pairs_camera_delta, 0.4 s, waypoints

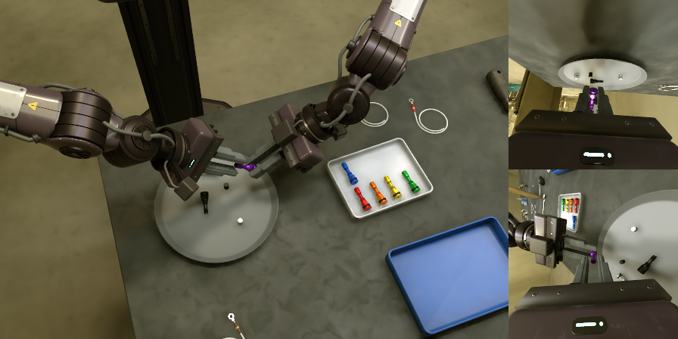R -36 -9 835, 69 15 70, -52 77 36, 17. L 2 -5 866, -73 52 44, 32 83 -45, 15. Base. Camera 824, 1 -48 -88

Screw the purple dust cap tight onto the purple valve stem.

R: position x=+0 y=+0 z=+0 rotation rx=-37.7 ry=-8.2 rz=-38.4 | L: position x=+0 y=+0 z=+0 grip=-15 | base forward=+0 left=+0 turn_left=+0.0
